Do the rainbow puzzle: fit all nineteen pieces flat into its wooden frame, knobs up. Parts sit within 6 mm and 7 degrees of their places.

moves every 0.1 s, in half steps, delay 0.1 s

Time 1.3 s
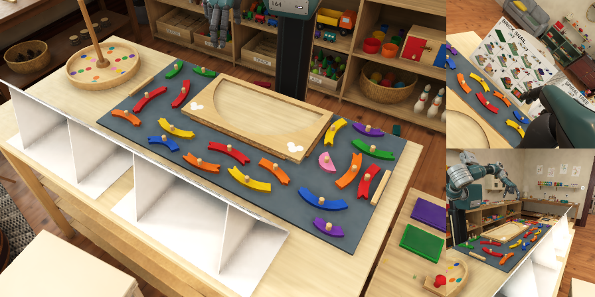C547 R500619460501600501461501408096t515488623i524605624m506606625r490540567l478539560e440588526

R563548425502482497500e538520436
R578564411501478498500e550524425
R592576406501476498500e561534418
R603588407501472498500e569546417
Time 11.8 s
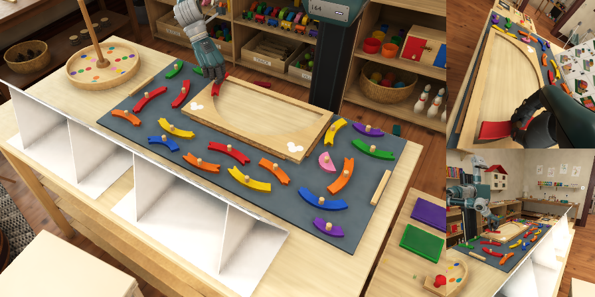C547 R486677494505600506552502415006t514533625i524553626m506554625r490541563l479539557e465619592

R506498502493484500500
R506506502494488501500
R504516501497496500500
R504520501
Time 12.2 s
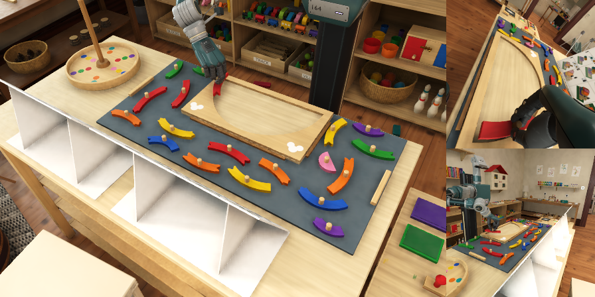C547 R487678495505600502558499419006t514533625i524553626m506554625r490541563l479539557e465620592

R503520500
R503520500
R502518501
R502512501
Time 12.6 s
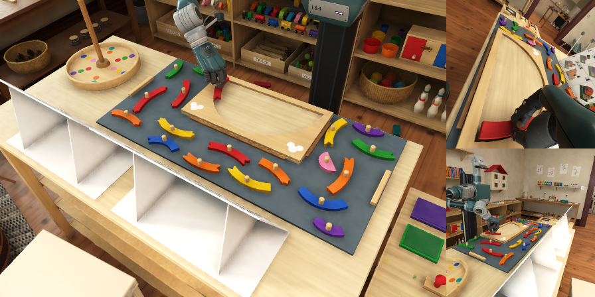C547 R487682494505600502558499419006t514533625i524553626m506554625r490541563l479539557e465621592

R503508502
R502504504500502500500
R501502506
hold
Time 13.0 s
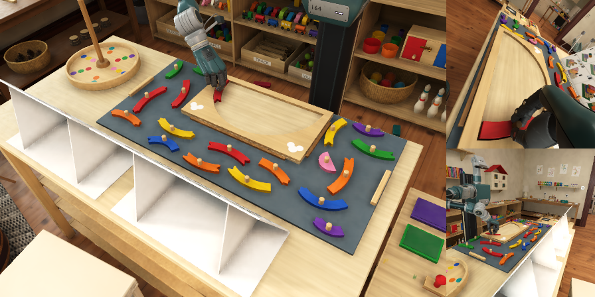C547 R486684495505600502557499418006t514533625i524553626m506554625r490541563l479539557e465621593

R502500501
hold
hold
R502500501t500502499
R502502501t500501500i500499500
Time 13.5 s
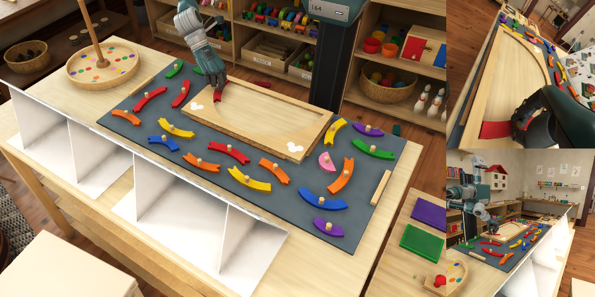C547 R486684495505600502557499418006t514533625i524554626m506554625r490541563l479539557e465621593

Rt500499500i500501500m500501500
R502500501t500498500i500501500m500502500
R503494500t500497500i500502500m500502500
R503484500t500497500i500503500m500503500
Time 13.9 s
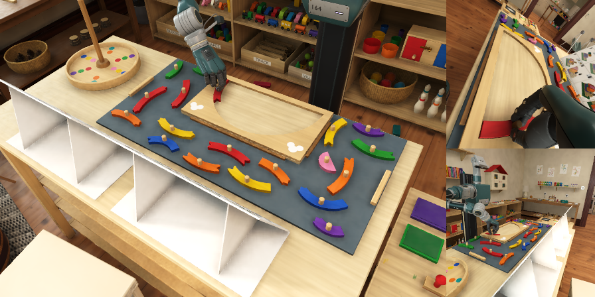C547 R486684495505600502557499418010t514531625i524555626m506556625r490541563l479539557e465621593

R503468500t500495500i499507499m500506500r500500501
R502458501500502500500t500499500m500503500l500500501
R487462500500506500500t501496500i500509500m500507501r500500502l500500502
R467474498499512502500t501498500m500506501
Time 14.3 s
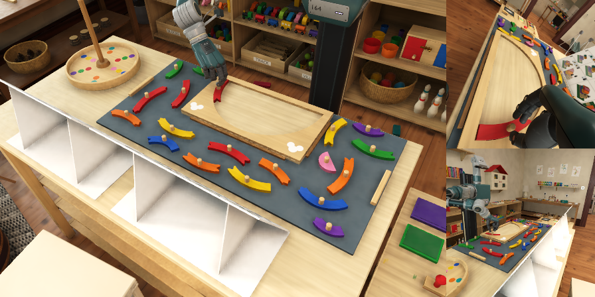C547 R485677495505600502556499417020t514528625i523563626m506562625r490541564l479539558e465620594

R434484496499522502500t501499500i500504500m500505500r500500502
R403490493500532503500r500499501l500500501
R383496493500538503500
R375498494499540504500
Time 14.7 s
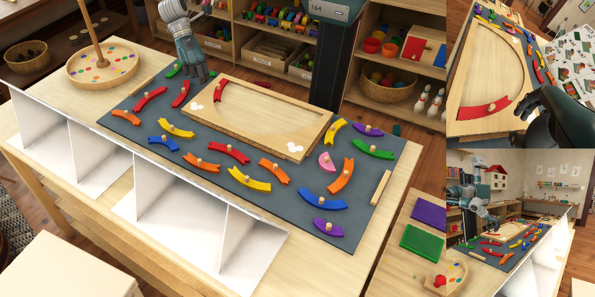C547 R469675494504600501540499408025t515526625i523567626m506566625r490540566l478539559e466619595

R373498493499542504500e494496488
R374500492501542506500e491496478
R379504492501538506500
R390512493500534503500
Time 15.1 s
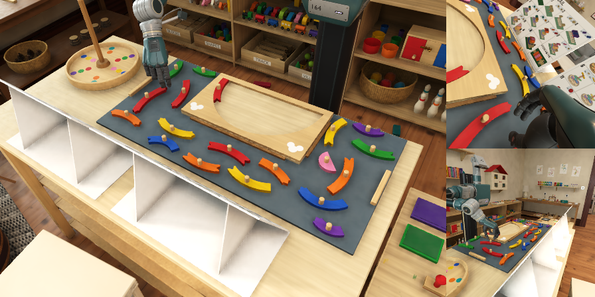C547 R437675492502600500507500400025t515526625i523567626m506567625r490540566l478539560e464619591

R422526494500526503500
R455536497500518503500
R481526499
R497508500500502503500
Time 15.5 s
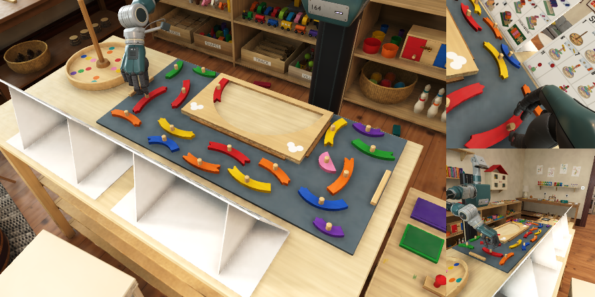C547 R425681491501600500493500400025t515526625i523567626m506567625r490540566l478539560e463621586

hold
hold
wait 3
R504498498
hold
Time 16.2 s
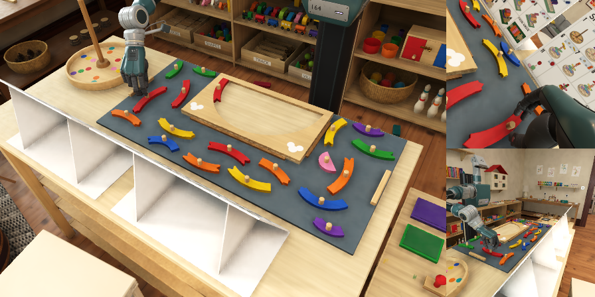C547 R425681491500600500493500400025t515526625i523567626m506567625r490540566l478539560e463621586

hold
hold
R503508500
R503518500
R502524501
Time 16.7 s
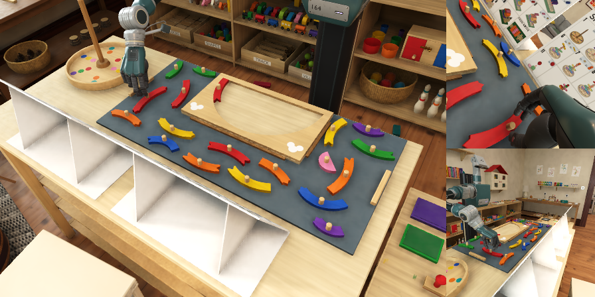C547 R425683490500600500493500400025t515526625i523567626m506567625r490540566l478539560e463622586

R502522501t500504500i500497500m500498500
R503514500t500506500i500494500m500496500
R503506500m500496500
Rt500506500i500494500m500495501
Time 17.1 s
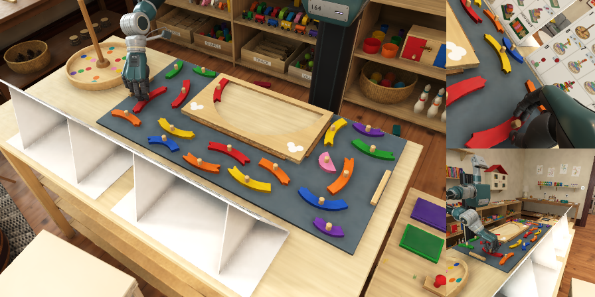C547 R425686490500600500493500400019t515529625i523563626m506564625r490540566l478539560e463622585

Rt501507499i500494499m500495500
Rt501507500i500493500m500495500
Rt501508500i500494500m500494500
Rt501508499i500500499m500495500
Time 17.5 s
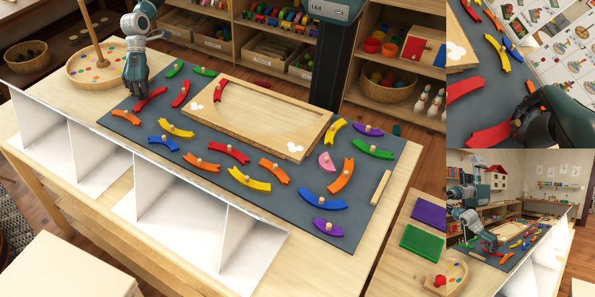C547 R425686490500600500493500400010t514533625i524558626m506558625r490540566l478539560e463622585

Rt501510499i500501499m500494500
Rt502509498i499495499m500499499
Ri499493499r500501499l501500498
Rt503507498m500501499r500501498
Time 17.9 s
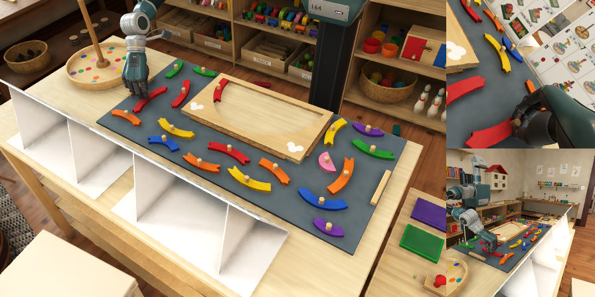C547 R425686490500600500493500400004t512536626i524559626m506552625r490540566l478539560e463622585

R504500501t503508498l500500498
R504496501
R504496501
R504494501r499500499l500500499
R503488502
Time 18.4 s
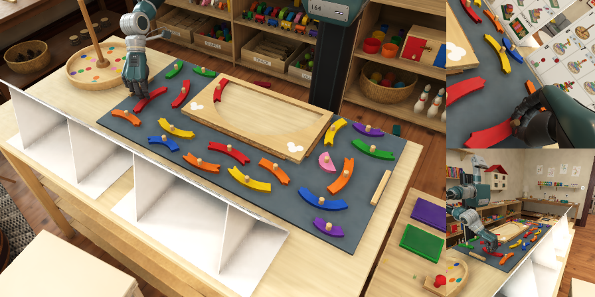C547 R425686490501600500493500400003t512537625i524557626m506553624r490541564l478539557e463622585

R502480501
R503464500
R506448499500498500500
R516444495500492500500
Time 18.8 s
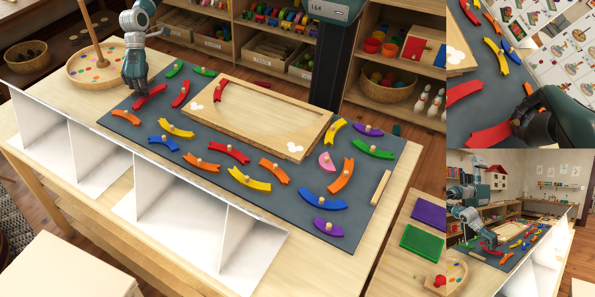C547 R425681490501600500493500400003t512537625i524557626m506553624r490541563l478540556e463621586

R534454485500484500500
R563470472500470500500e495494486
R590480459500456500500e494498478
R607490453500446500500e491500466
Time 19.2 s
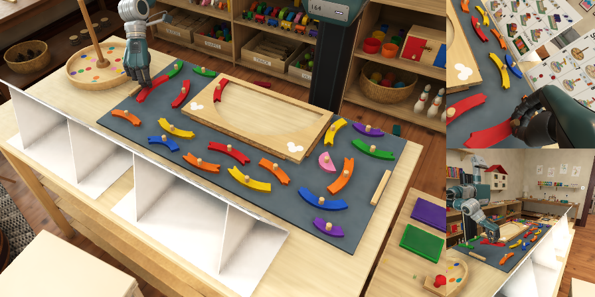C547 R434672486500600500510500401003t512537625i524557626m506553624r490541563l478539556e462619584

R615498449498442499500
R618500448500442497500
R620500449501440498500
R618498448500440500500
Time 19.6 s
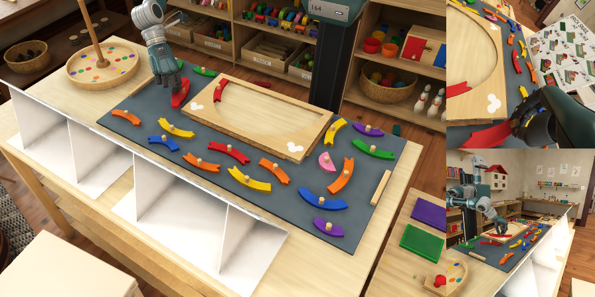C547 R459672475501600500551500414003t512537625i524557626m506553624r490541563l478539556e460621573

R615498449500442500500e496510422
R610498452498446499500e499508417
R601502458500450497500e503506422
R573516469501464498500e506514435
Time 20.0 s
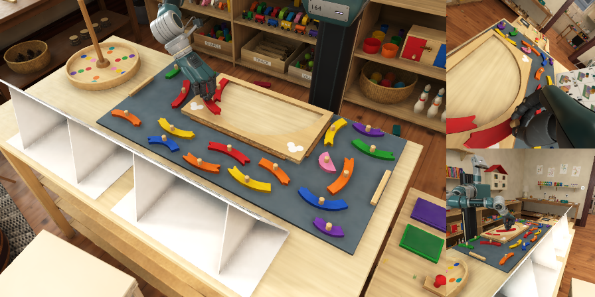C547 R483671465501600500582499443003t512537625i524557626m506553624r490541563l478539556e460623555

R544526481500478500500e507518458
R520520493500490500500
R507506500
hold
